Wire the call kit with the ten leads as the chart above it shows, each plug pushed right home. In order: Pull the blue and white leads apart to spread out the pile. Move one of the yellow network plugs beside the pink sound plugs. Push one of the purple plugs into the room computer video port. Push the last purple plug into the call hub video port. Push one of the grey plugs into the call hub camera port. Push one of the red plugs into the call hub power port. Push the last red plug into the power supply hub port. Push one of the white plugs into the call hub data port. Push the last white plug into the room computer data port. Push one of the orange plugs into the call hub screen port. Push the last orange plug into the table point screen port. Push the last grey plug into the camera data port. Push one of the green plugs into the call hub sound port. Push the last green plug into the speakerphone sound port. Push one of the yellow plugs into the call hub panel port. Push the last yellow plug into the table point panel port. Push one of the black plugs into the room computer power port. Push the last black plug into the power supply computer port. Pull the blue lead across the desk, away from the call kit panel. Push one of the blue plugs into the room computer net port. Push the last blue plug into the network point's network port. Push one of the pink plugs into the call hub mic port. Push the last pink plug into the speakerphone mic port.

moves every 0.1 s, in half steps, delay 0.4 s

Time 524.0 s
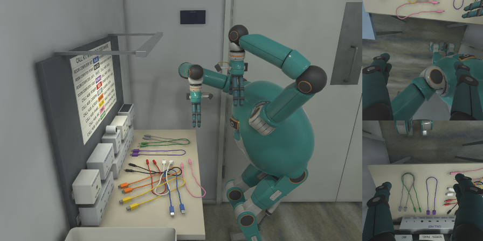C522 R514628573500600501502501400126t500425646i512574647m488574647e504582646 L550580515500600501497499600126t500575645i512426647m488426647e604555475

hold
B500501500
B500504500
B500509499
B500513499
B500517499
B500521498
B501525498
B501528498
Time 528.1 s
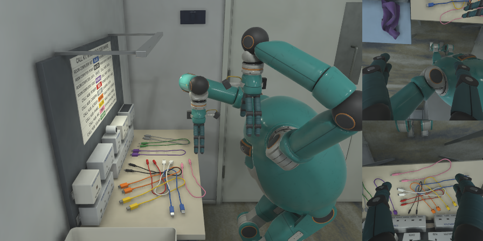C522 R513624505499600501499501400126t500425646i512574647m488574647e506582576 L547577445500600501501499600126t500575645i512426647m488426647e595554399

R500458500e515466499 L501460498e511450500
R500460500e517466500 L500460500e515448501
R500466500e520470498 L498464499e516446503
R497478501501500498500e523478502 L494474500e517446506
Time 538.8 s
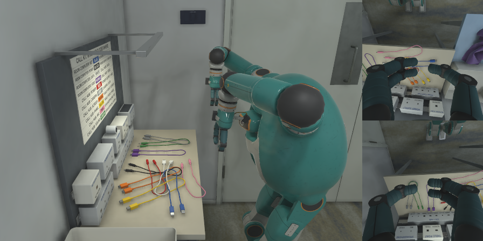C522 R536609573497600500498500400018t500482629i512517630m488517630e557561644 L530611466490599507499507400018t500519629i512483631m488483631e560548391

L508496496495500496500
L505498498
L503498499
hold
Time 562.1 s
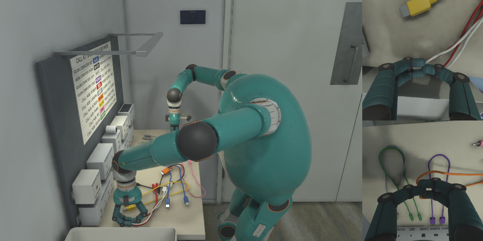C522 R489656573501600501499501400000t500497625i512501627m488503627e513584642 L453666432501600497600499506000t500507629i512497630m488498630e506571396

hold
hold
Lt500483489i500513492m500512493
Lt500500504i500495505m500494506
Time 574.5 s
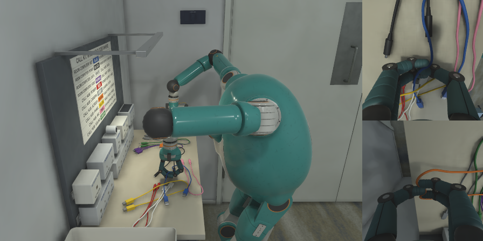C522 R486659628501600500499500400000t500497625i512500627m488503627e546566654 L485666501500600500600500492000t500499626i512503627m488505627e481575434

R500536488 L518480526
R500544486 L524478536
R498538486 L524480538
R500524490t500514491 L524486542
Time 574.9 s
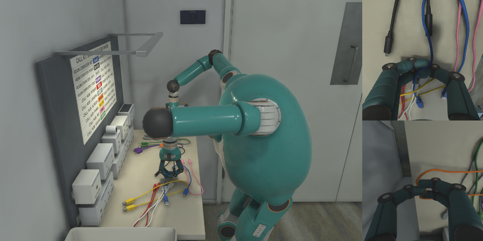C522 R486659628501600500499500400000t500497625i512500627m488503627e546566654 L485666501500600500600500492000t500499626i512503627m488505627e481575434

L522490542e492494548
R500500498 L522494544
Rm500487493 L520498546
L520502544
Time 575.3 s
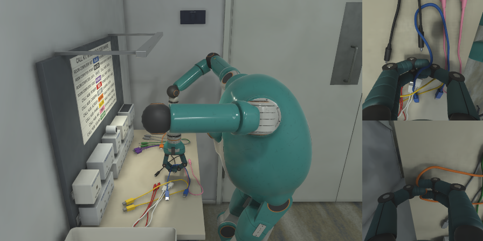C522 R486667625502600500499500400000t500498625i512500628m488503627e543571654 L489661508500600500600500492000t500499626i512503627m488505627e479574440

L518502540
Ri500487491 L510502524
hold
L500500500
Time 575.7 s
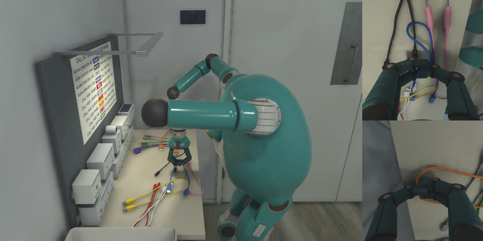C522 R486668625501600501499501400000t500498625i512500628m488503627e543571654 L494660517500600500600500492000t500499626i512503627m488505627e478573450

hold
hold
L486500510
L474498518
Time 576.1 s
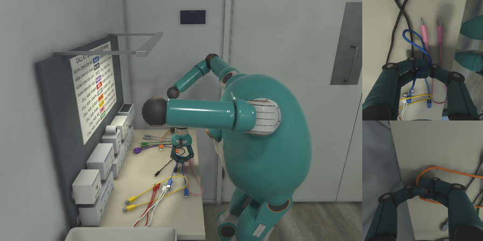C522 R486668625501600500499501400000t500498625i512500628m488503628e543571654 L496660523500600500600500492000t500499626i512503627m488505627e477575456

L468498522
L468498524
L468498526
L470500528
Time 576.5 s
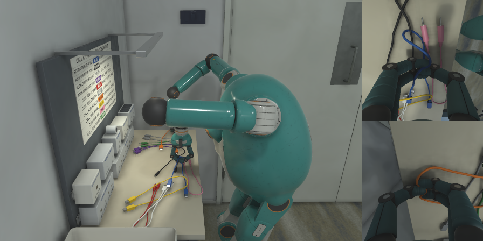C522 R486668625501600500499501400000t500498625i512500628m488503628e543571654 L495660523500600500600500492000t500499626i512503627m488505627e477575457

L472502530
L474502532
L476504534
L478504534e504502532
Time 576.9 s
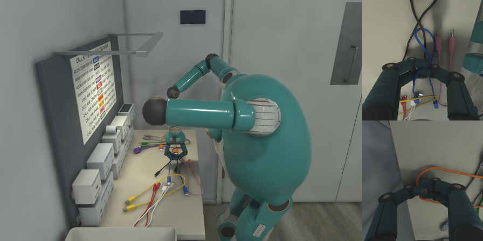C522 R486668625501600501499501400000t500498625i512500628m488503628e543571654 L488660528500600500600500492000t500499626i512503627m488505627e477576460

L480504532
L482504530
L492506520
hold
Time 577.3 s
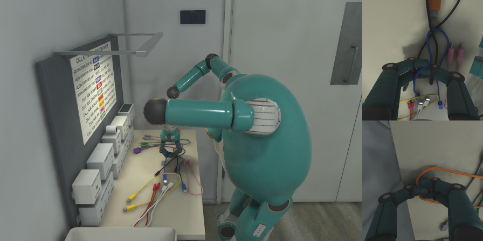C522 R486668625501600501499501400000t500498625i512500628m488503628e543571654 L483661535501600500600499492000t500499626i512503627m488505627e478578465

hold
hold
hold
hold
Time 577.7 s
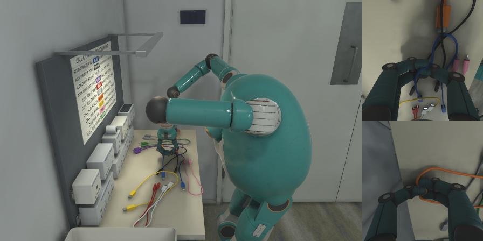C522 R486668625501600500499501400000t500498625i512500628m488503628e543572654 L479662541501600500600499492000t500499626i512503627m488505627e478579471

Ri500487492
Rt500507498i500496500m500495500 Lt500495499i500503501m500502501
Rt500483515i500517512m500513510 Lt500519514i500479514m500479513
Rt500464518i500539516m500535516 Lt500538517i500466515m500456517
Rt500457515i500538513m500537512 Lt500539515i500459513m500458514
Rt500467506i500534506m500529507 Lt500529506i500468506m500469506
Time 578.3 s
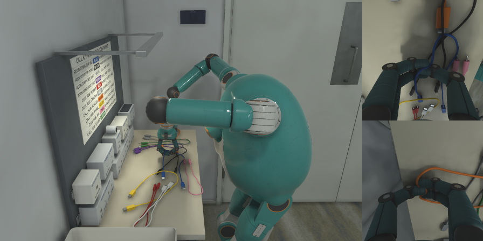C522 R486668625501600500499501400000t500498625i512500628m488503628e543571654 L479662541500600500600500492000t500499626i512503627m488505627e478579471

Rt500476501i500526502m500518502 Lt500513501
Rt500484500i500522501m500513502 L498500502
Rt500496500i500517501m500511502
Rt500504501m500511502 Lt500502500
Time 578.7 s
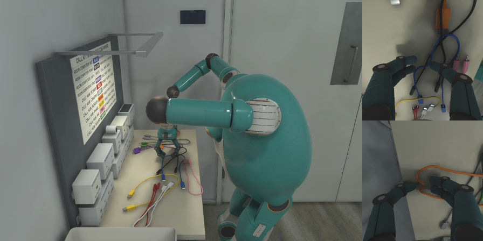C522 R486667625501600501499501400039t500472641i512526643m488530643e543571654 L479661541500600500600500492040t500530643i512474643m488470645e478578471

Rt500507501i500506501
Ri500501501
Ri500498500m500511501
Ri500496500
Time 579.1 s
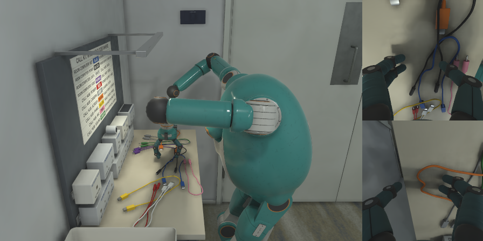C522 R486666625501600500499500400080t500449643i512549645m488541644e543570654 L480662541500600500600500492068t500543644i512457645m488458645e478579471

Ri500494500
Rt500505500i500495502m500500501
Rt500512499i500489502m500492500
R504510498t500516498i500485502m500488500 L498498500
R504494502t500511498i500487501m500490499 L498480500
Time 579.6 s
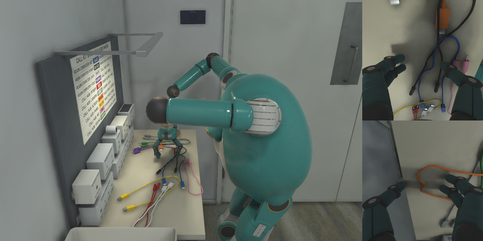C522 R486666625500600499499499400076t500455644i512553645m488543645e543570654 L479662541500600500600500492070t500544644i512457645m488457645e478579471

R504472502i500488501m500494498 L500458502
R500450498t500491501i500498499m500509501 L500442500
R500440498i500503499 L500440498
R500444500m500509501 L500446498
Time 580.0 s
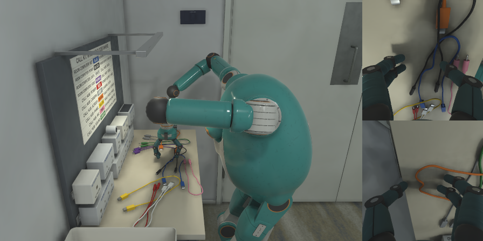C522 R486666625501600499499499400064t500461644i512549646m488535645e543570654 L479661541500600500600500492070t500544644i512457645m488457645e478579471

R500466502 L500468500
hold
hold
R500496500t500500499i500500499m500499499 L500496498
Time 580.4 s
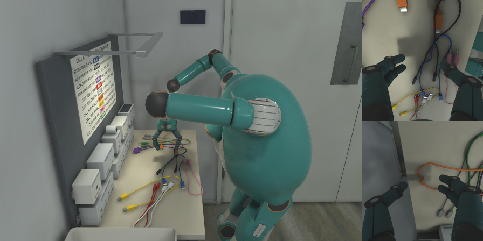C522 R486656625501600500499500400066t500458644i512542646m488541645e546566654 L479649541500600500600500492070t500544644i512457645m488457645e478572469

R498474498t500506493i500491488m500491488 L500472482500506500500
R496450492t500511488i500488485m500488486 L502450462500518500500
R492432482500500502500t500512487i500490488m500490489 L501452432498538500500
R488424472500500504500t500508491i500490495m500491495 L501466406498556500500
